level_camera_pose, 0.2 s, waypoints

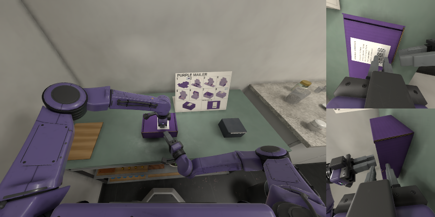R 19 605 313, -46 10 88, 5 99 -9, 31. L -5 581 374, -1 99 11, 4 11 -99, 16. Base. Head 0 49. Camera 1535, 0 75 66, 100 0 0
R505651328454510588505599491031 L499645343499599511504511401016 B500500500 E500500

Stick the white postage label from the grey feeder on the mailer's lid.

R518643325453510588505599491063 L491634341499600508512508401033
